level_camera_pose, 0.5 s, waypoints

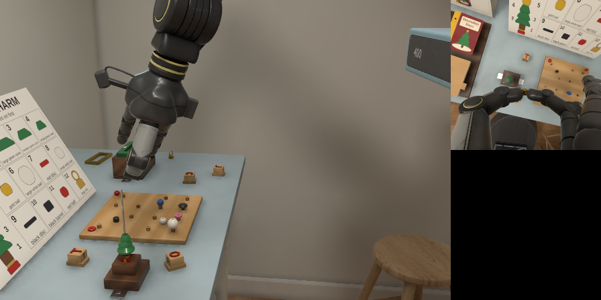R -159 274 730, -37 93 4, -11 -9 99, 6, tips 0 -17 158, 30 112 167, 0 12 160, -30 108 169. Base. Camera 1261, 0 31 95, 100 0 0
R460568433463593504489491599006t500500500i500500500m500500500r500500500 B500500500

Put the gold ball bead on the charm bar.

R459568426463593504489492599000t500503499i500498501m500496498r500501499
